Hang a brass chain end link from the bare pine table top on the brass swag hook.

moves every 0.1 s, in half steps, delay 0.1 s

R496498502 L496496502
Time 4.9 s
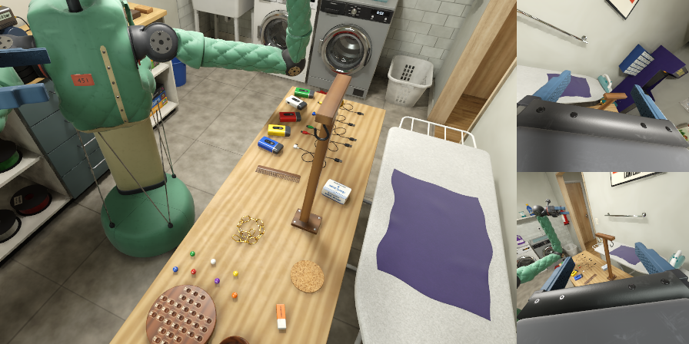C546 R435553344590507543544494410110e318647361 L559544483553516417425464445110e542653567

R502510504500498502500
R512532509498496504500
R523558513496492504500
R533580517494490506500
R539594522492488510500
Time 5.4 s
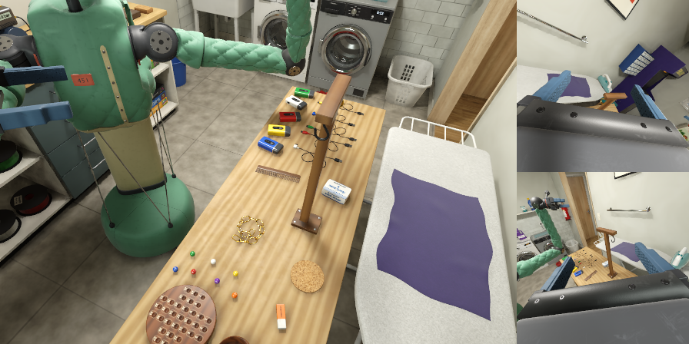C546 R439563346588511547548493412110e319651362 L559544483553516417425464445110e542653567

R539592522492488510500
R539592522494488510500
R537592520494488508497
R539594520492488508500e535538518
R541594520492488510490
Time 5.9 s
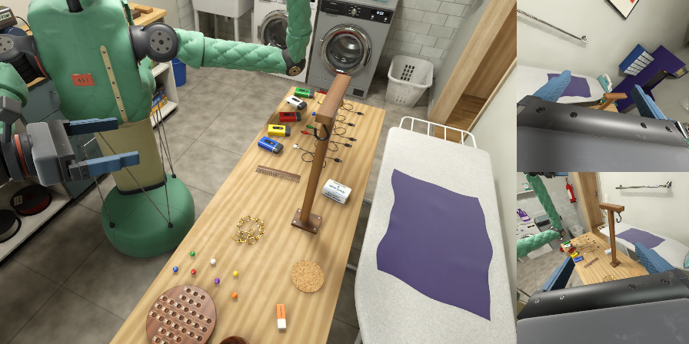C546 R451590352581521555558491419107e323661365 L559544483553516417425464445110e542652567

R539590520494488510500
R537590520492488510494
R539592520492488510500
R539592520494490510494
R539594520494488510500
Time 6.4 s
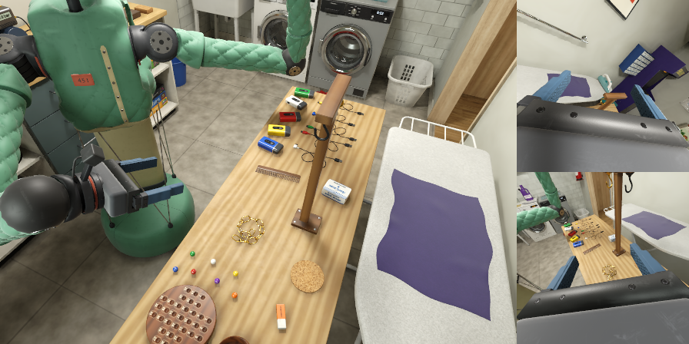C546 R463616357571532562568492427088e330669369 L559544483553516417425464445110e542652567

R537590520492488508493
R539594520492488508500
R537592518492488510494e543516520
R539592520492488510500
R539592520494490510493
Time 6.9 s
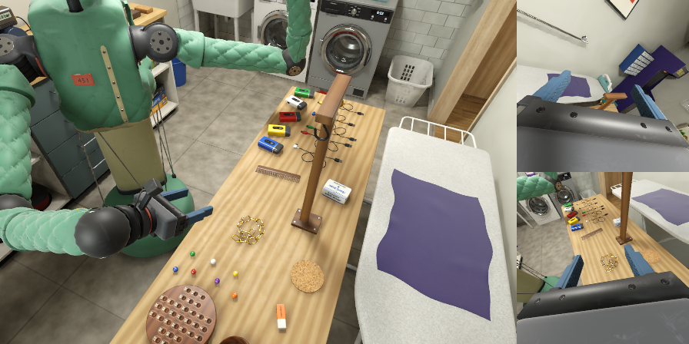C546 R474643362560542567576493436075e338675373 L559544483553516417425464445110e542652567

R537592520492490510500
R535590520492488508494
R535592520492488508500
R535592520492490510500
R533592517492490510500
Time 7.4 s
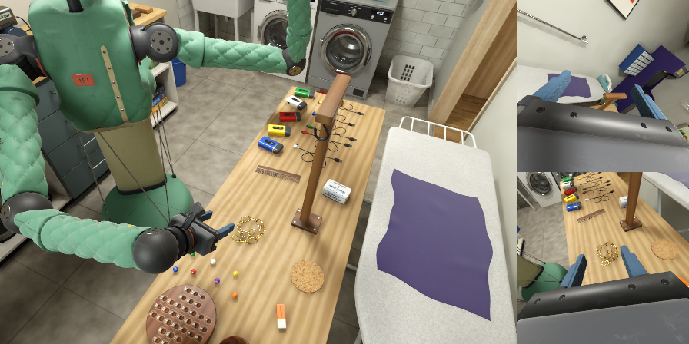C546 R485669367549552570583495445062e347678378 L559544483553516417425464445110e542652567

R533592519494488510500
R531584517494490508500
R527574517494492508500
R517554513494494506500
R510538510496494504500
